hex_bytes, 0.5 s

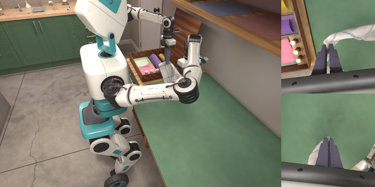R 251 602 773, 0 100 0, -90 0 -44, 3. L 173 598 1014, 3 99 -10, 31 -10 -94, 7. Base. Camera 812, -1 66 75, 100 1 0

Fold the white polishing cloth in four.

85F7D074D800800800FCD82981D771825806802F62800800800
